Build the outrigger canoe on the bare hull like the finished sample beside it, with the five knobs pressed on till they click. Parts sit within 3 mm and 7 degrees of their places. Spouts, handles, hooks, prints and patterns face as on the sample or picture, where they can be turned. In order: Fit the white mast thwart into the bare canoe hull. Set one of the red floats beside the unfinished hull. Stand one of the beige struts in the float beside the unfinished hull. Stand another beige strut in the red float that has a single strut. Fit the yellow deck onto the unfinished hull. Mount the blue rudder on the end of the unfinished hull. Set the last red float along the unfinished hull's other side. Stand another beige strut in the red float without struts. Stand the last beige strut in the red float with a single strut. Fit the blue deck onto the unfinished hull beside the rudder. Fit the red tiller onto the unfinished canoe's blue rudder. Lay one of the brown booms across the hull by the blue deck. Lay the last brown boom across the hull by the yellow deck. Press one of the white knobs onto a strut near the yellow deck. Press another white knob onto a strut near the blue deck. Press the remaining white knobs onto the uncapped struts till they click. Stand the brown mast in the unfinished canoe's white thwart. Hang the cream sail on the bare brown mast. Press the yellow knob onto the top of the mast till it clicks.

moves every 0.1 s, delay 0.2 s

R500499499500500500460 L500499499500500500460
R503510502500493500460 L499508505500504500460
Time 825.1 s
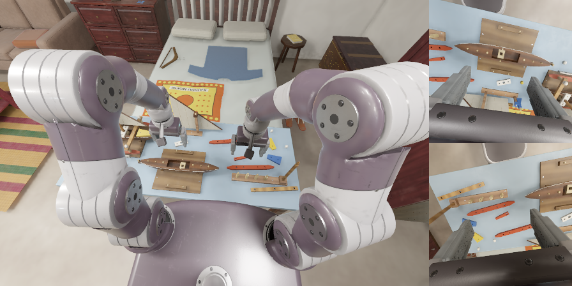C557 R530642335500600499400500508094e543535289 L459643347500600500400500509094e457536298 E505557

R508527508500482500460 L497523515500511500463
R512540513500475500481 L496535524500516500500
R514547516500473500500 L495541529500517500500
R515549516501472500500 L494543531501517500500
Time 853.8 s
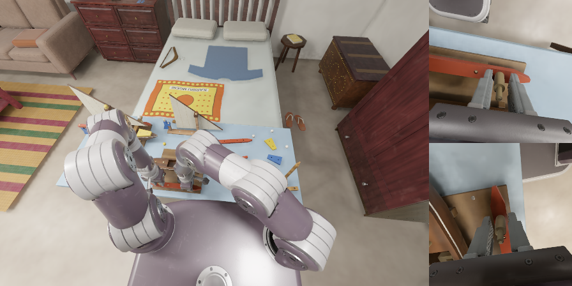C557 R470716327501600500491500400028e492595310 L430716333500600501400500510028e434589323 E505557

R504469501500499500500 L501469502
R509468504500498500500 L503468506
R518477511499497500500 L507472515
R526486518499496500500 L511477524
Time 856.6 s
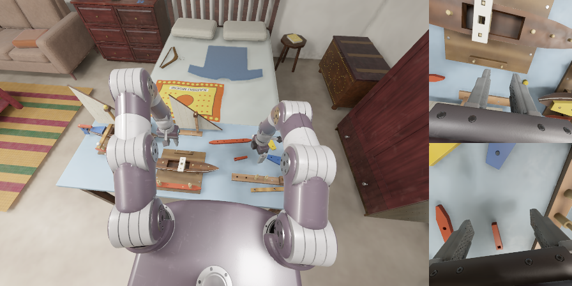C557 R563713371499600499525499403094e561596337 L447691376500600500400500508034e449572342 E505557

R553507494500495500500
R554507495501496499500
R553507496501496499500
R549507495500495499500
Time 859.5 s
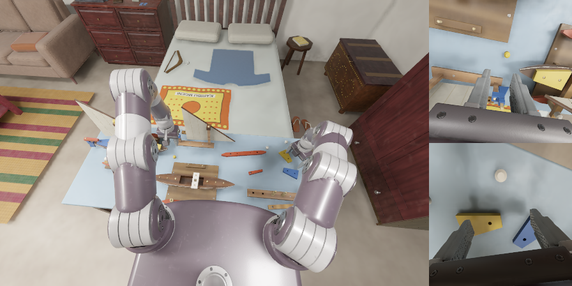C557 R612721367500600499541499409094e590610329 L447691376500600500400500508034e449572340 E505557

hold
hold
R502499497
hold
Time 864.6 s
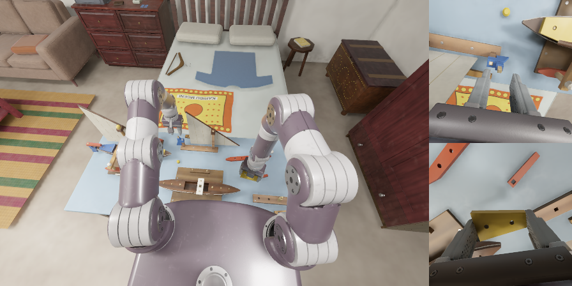C557 R538702334500600500592499462079e538576320 L449693395500600500400500508034e451585347 E505557

R458497479500488501500e466498485
R464500482500488500500e470502487
R474505487499488500500e479507489 Le500500500
R483508492500489500500e488510493 Le500500500
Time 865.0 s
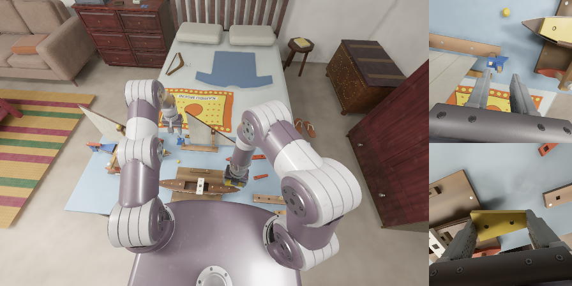C557 R520701325500600500598500479079e524575313 L449693395500600500400500508034e451585348 E505557

R492506495500493501500e494507497
Re499502500
hold
hold
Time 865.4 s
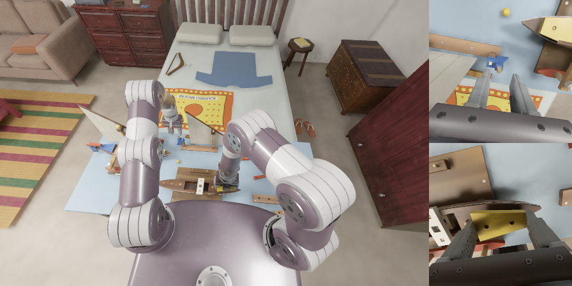C557 R513703322500600499600500492079e520578311 L449693395500600500400500508034e451585348 E505557

hold
hold
R501500499 L501498499
R502500499 L502498499
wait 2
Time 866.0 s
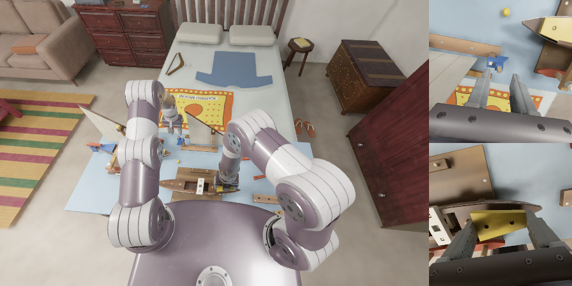C557 R513704322500600499600500492079e520578311 L449693395500600500400500508034e451585348 E505557

hold
R500503499 L501506499
R501506498 L501514499500501500500
R501506499 L501522499
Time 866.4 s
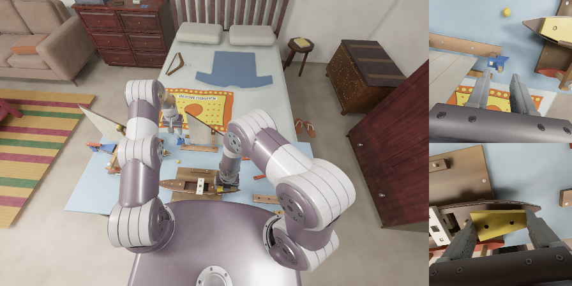C557 R513704322500600499600500492079e520578312 L449694395500600500400500508034e451586348 E505557

R500505500 L501526499
R501507499 L501521499
R501508498 L501514499
R500505499e501507497 L501507499e499507501
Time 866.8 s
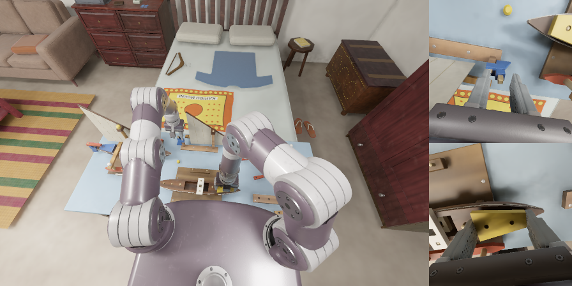C557 R514707322500600499600500492079e520580312 L449704395500600500400500509034e451592349 E505557

R500501499e501503497 L501503499
Re500501499
hold
L500499500500500501466
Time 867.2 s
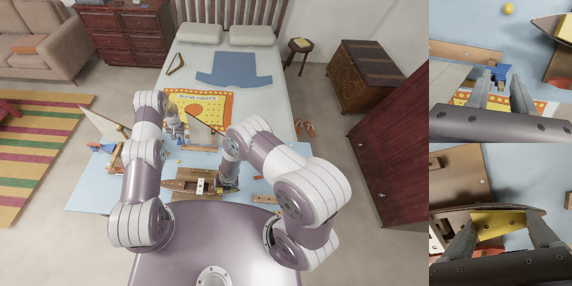C557 R513709322500600499600500492079e520583312 L450707395500600500400500509034e451596350 E505557

hold
hold
L500499499
hold
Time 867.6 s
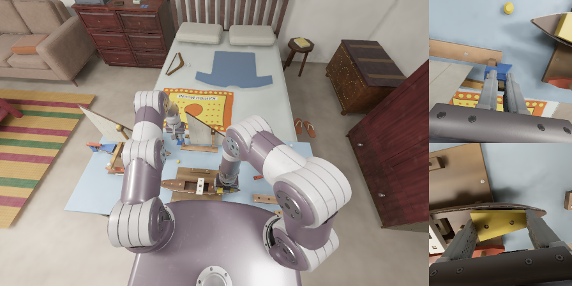C557 R513709322500600499600500492079e520583312 L450707395499600500400499509015e451596350 E505557

hold
R501499499500500500510
R501499499500500500504
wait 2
L500494499
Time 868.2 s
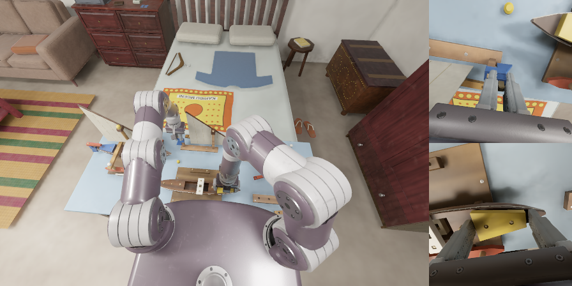C557 R514709322500600499600500492083e520583312 L450707395500600500400500509015e451596350 E505557

L500485499
R500493499 L500476499
R500481499 L499472497
R505477506501506500500 L497467492
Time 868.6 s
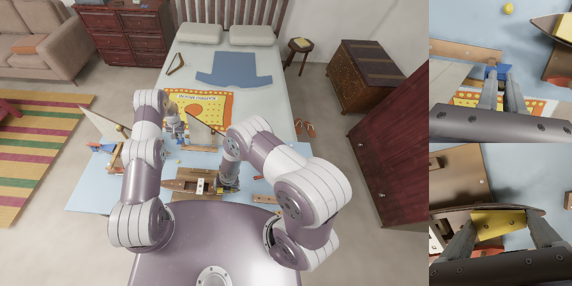C557 R514709322500600499600500492083e520582311 L450703395500600500400500509015e451591349 E505557

R513482517500516499500 L493462483
R521492528500523499460 L488466472
R527503537500526500460 L483477462
R530510541500526500480 L480488455
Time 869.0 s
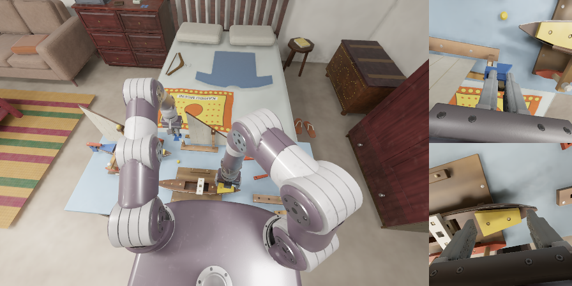C557 R517701327500600500597500476077e526576313 L447688391499600501400499509015e449576344 E505557

R530513541500526500500 L478496452
R530514541501527499500 L477502451
R531514541501527499500 L477504451
R530514540501526499500 L477504451
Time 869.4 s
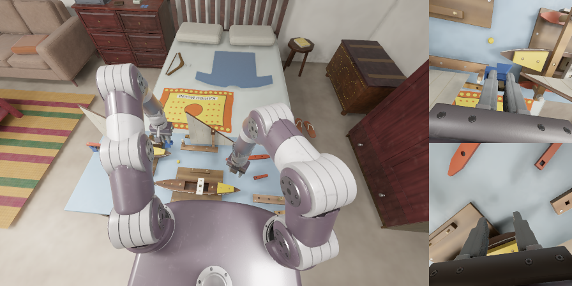C557 R529705345500600499580499440042e537584323 L437684371499600501400499509015e442565337 E505557

R530515540501526499500 L478505451
R528517538501526500500 L478507451
R525518534501526500500 L478510452
R519517526501526499500 L481515457499499499500
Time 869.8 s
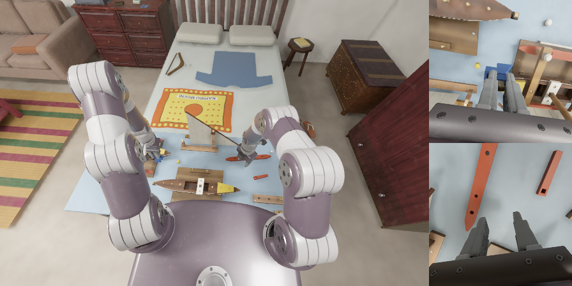C557 R541711361500600499555499416042e544592330 L428686353499600501400499509015e435562332 E505557

R512516516501527499500 L484520464
R507512508501521500500 L488522475500500500500
R503506502501510500500 L493520487
L498514495
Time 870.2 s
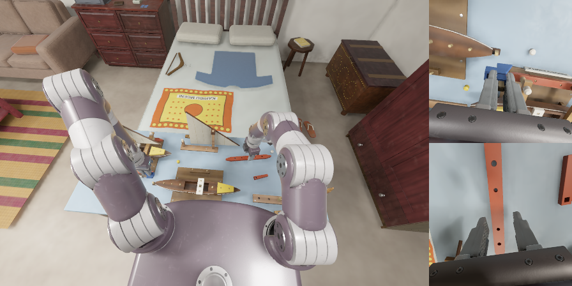C557 R549719373500600499517499402042e549603335 L420694335500600500400500508015e422567328 E505557

L500506498
hold
hold
R500506499 L503500498
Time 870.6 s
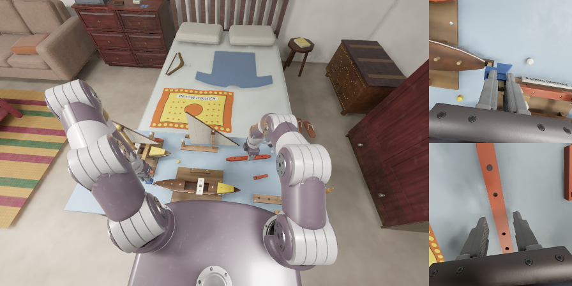C557 R549720374500600499508499400042e550605335 L418700332500600500400500509015e419573329 E505557

R501513500500499500500 L504502498
R501515500 L503503499
R501513499 L502504499
R500508499 L501504499
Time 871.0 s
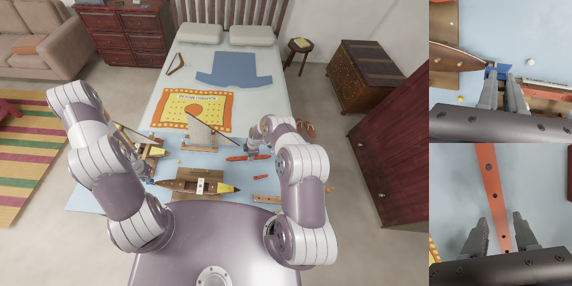C557 R549723374500600499509499400042e550608336 L419701332500600500400500509015e419573330 E505557

R500504499500500500460 L501504499
R500501499500500500460 L501506499
R501500499500500500477 L501508499
L501509499
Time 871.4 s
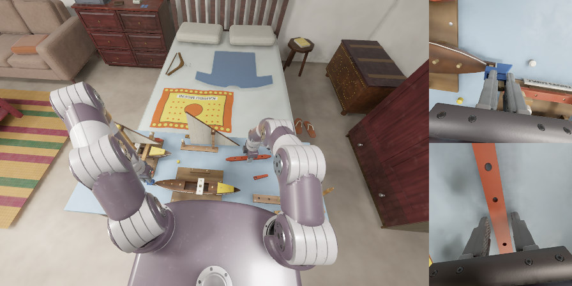C557 R549728374500600499509499400023e550612336 L419703331500600500400500509015e418577331 E505557

L501509499
L501505499
hold
hold
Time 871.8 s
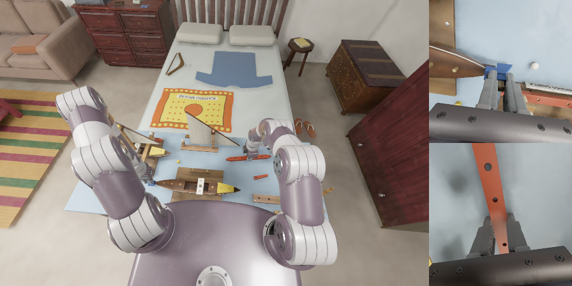C557 R550728374500600499509499400023e550612336 L419707332500600500400500509015e418580332 E505557

L501500499500501500513
hold
hold
hold
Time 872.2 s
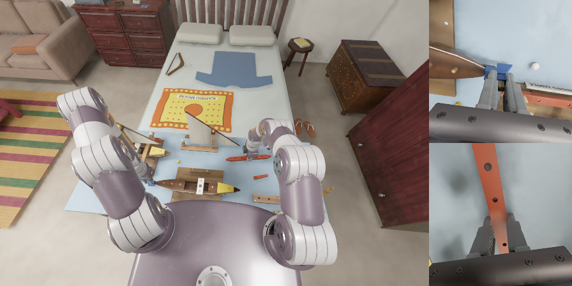C557 R549728374500600499509499400023e550612336 L419707332500600500400500509015e418580333 E505557

R500498499 L500497499
R496490498500501500500 L500486499
R489481496 L500476499
R475479490500502500500 L497473500
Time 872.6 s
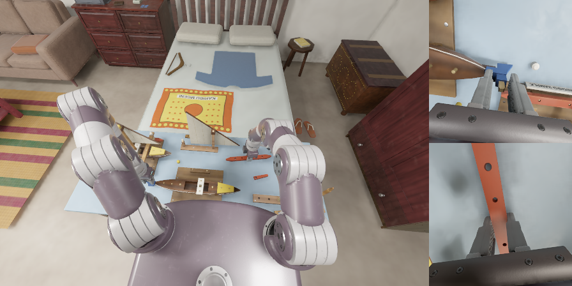C557 R549728374500600499509499400023e550612336 L419707332500600500400500510028e418580332 E505557

R461482486500503500500 L494476501500499500500
R453486484500503500500 L491480504
R450490483499503501500 L489483505500500500506
R449492483499503501500 L490487505
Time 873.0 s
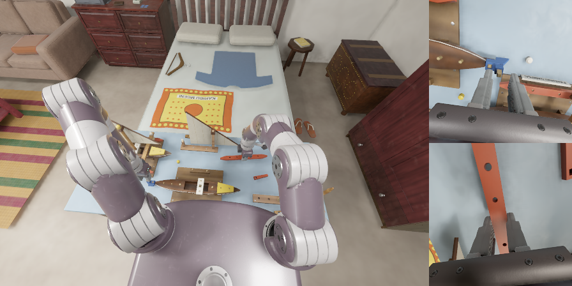C557 R536719370501600499505499400023e539602333 L417696332499600500400499509028e419568327 E505557

R449492483500503501500 L493490503
R449492482500503501500e469495486
R449492482500502501500e469497485 L500498499
R449492483500502501500e469499485 Le501501501
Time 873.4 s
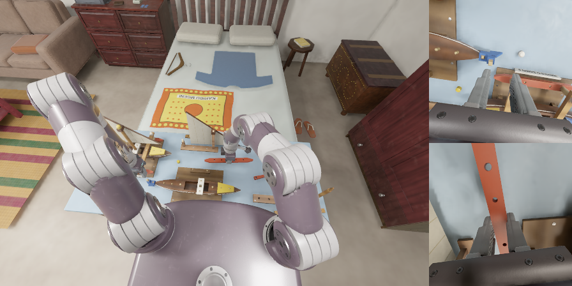C557 R514715362501600499501499400023e524598328 L413691334500600501400500509034e419564324 E505557

R450493483499503501500
R453497484499503501500
R459501486500503501500 L501499499
R470505490500503501500
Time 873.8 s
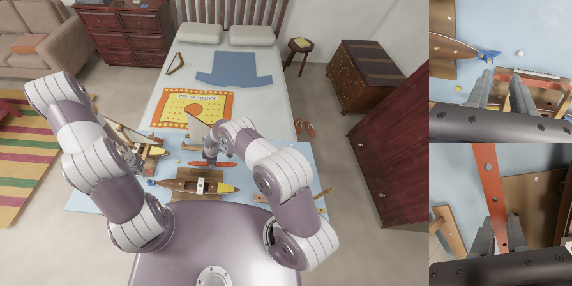C557 R494712356501600499497499400023e514597323 L413690334500600500400500509034e420564324 E505557

R482508494500503501500
R492506497
hold
hold
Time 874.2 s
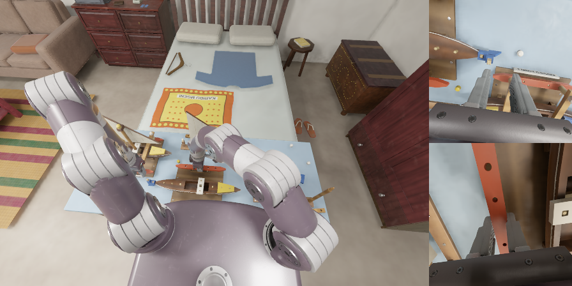C557 R481715351501600499492499400023e506602320 L413690335500600500400500509034e420564324 E505557

hold
R501502498
R500505498
R500506499
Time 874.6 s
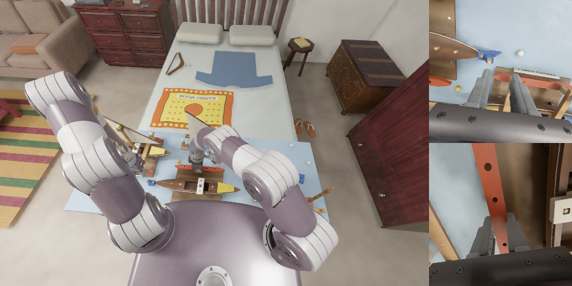C557 R480716351500600499492499400023e506602320 L413690334500600500400500509034e420564324 E505557

R501505500
R501507499
R501509499
R501506499
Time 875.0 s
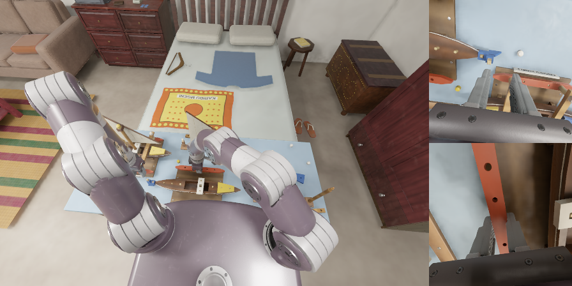C557 R480719351500600499492499400023e506605320 L413690334500600500400500509034e420564324 E505557

hold
hold
R501500499500500500513
hold
hold
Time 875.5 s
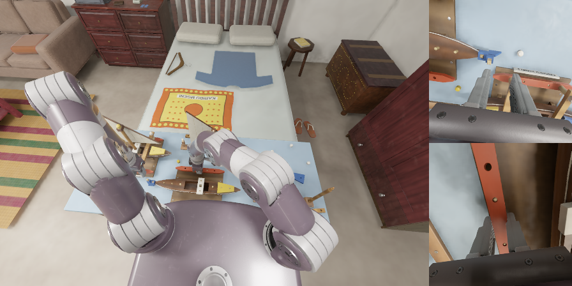C557 R480721351500600499492499400023e506607320 L413690334500600500400500509034e420564324 E505557

hold
R501496499
R501485499
R501472499
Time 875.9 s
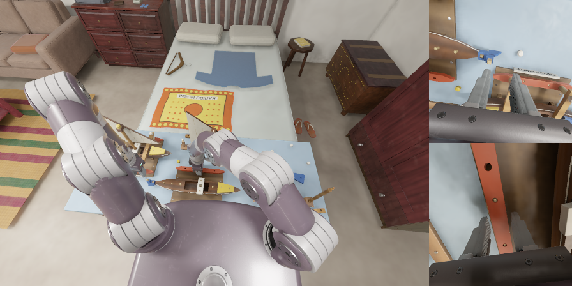C557 R480721351501600499492499400036e506607320 L413690334500600500400500509034e420564324 E505557

R502461498
R506455496500500500497 L504499498
R515455492 L518500497
R525458488 L535501495
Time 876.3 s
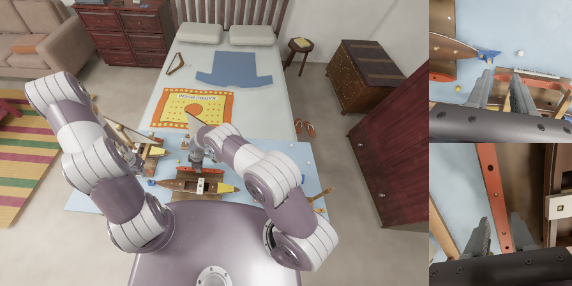C557 R481708351500600500492500400036e508592318 L413690334500600500400500509034e420564324 E505557

R537470482 L546502494
R544483478 L551503492
R547494477 L553503492
R548501477 L552502493
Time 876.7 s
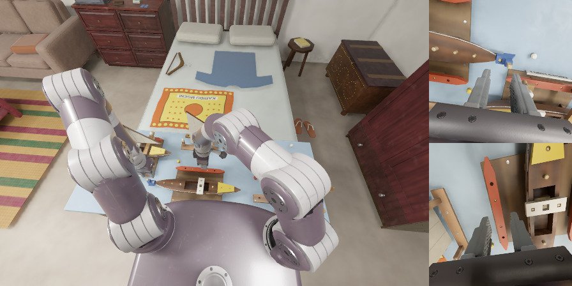C557 R493693345500600500492500400033e517576313 L429691333499600500400499509034e433564330 E505557

R548504476500502499500 L552502493
R547504476500505499500 L552503493
R548504476499508499500 L553503492
R549505476499511499500 L553503492
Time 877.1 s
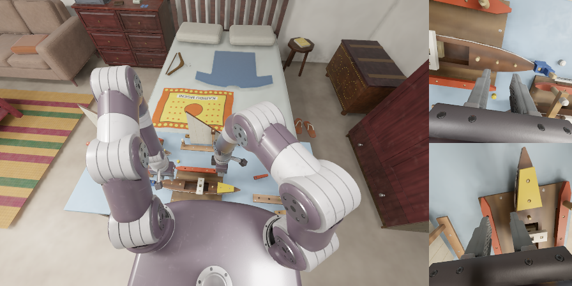C557 R513693335500600500490500401033e527571311 L452693330499600500400499509034e455566335 E505557

R548505476500512499500 L553503492
R547505476500512499500 L553503492
R547505476500512499500 L552503493
R547505476500512500500 L552503493
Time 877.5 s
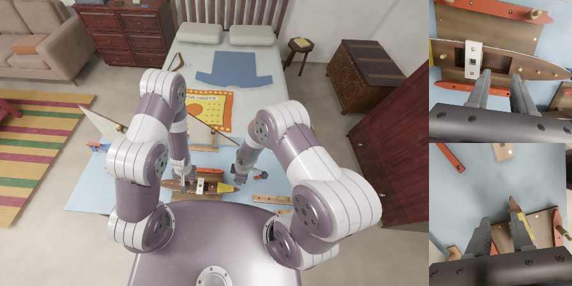C557 R531695327500600499476499403033e536570311 L472694327499600500400499509034e474568333 E505557

R547504476499512500500 L552503493
R547504478499512500500 L552503494
R547504478500512499500 L552503494
R547503478500512499500 L552503493
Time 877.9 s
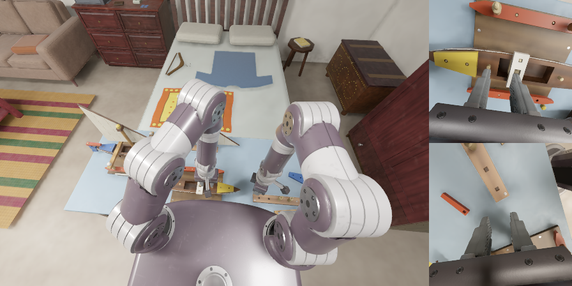C557 R551698317499600499459499409033e551571312 L495696324499600500400499509034e495569324 E505557

R547503478500512499500 L552502494
R547503479500512498500 L552502495
R547503478499512498500 L553502495
R548502478499512499500 L553503493
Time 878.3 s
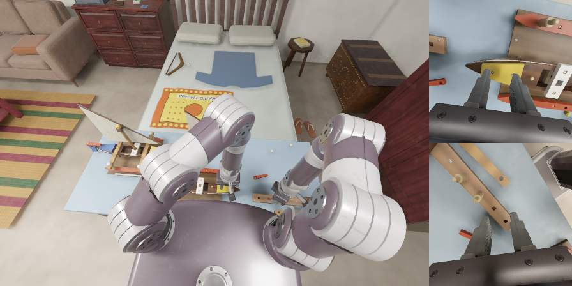C557 R574700306498600500441499419033e574574300 L520698321500600500400500509034e511573312 E505557

R548503478500512499500 L552503492
R548504478500512499500 L552503493
R548503477499512498500 L552503494
R547503477499512498500 L552503493
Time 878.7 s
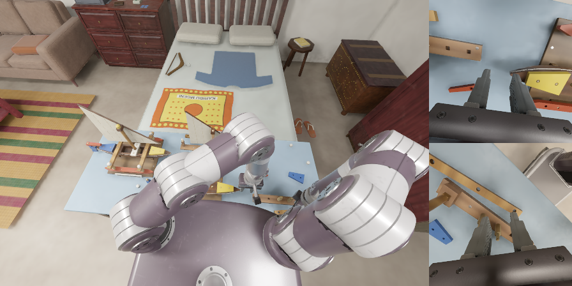C557 R594703297498600500428499431033e592576292 L543700318499600500400499509034e520579305 E505557

R543502480499512499500 L551503493
R538502482499512499500 L550504494
R530502486499512499500 L546507494
R521501490500511499500 L540509495
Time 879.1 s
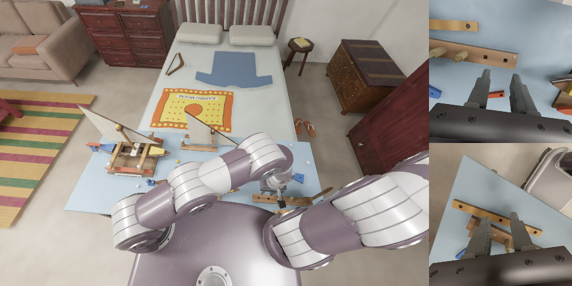C557 R613704288499600500416499445033e608578285 L566701315499600500400499509034e527590300 E505557

R511500494500507499500 L528511497
L516511498
L506507499
L501502500
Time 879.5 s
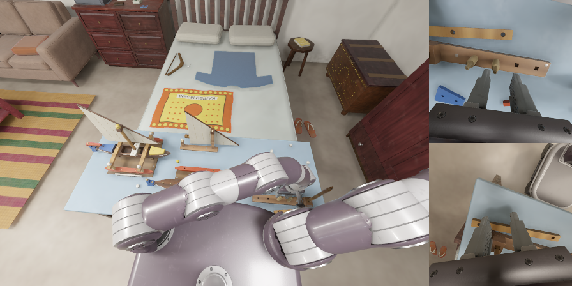C557 R620705285499600500410499457033e612578282 L580706313499600500400499509034e530604297 E505557

hold
hold
hold
hold
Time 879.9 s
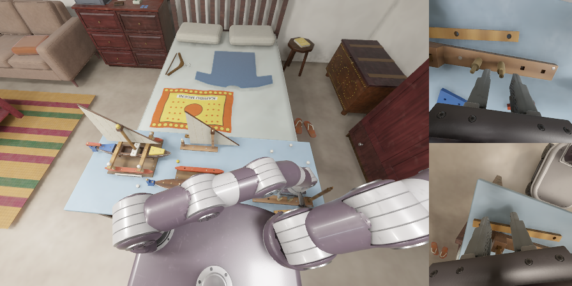C557 R621705285500600500410500456033e612579282 L582707313500600500400500509034e530606297 E505557

R498499500 L498499500
R497499500 L497499500
hold
hold
R499499500
